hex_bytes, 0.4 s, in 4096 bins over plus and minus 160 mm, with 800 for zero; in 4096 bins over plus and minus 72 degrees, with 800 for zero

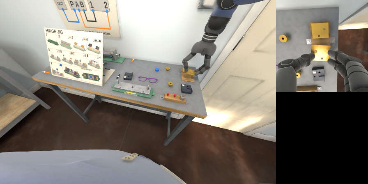R 350 353 500, 0 100 0, 93 0 -37, 38, tips 0 -33 176, 15 27 178, -15 29 177. Base. Camera 426, 0 75 66, 100 0 0

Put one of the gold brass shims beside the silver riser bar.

6995F068D8047FF7F2D88800800800800800800800800800800800800
